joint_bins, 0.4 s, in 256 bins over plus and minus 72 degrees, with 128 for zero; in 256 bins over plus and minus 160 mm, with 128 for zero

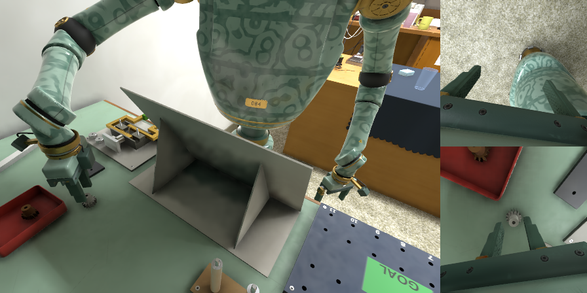R joints 46 55 -58 91 92 -96 -53, 451 -361 849, 0 0 -100, -93 -38 0, 36. L joints -33 25 -12 87 30 -52 57, 79 333 587, 0 0 -100, 51 -86 0, 110. Torso joints 382. Base. Camera 741 16 1277, -78 -15 -61, -22 97 4

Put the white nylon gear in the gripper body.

127 126 128 126 125 131 126 83 128 128 128 128 128 128 128 255 128 128 128 128
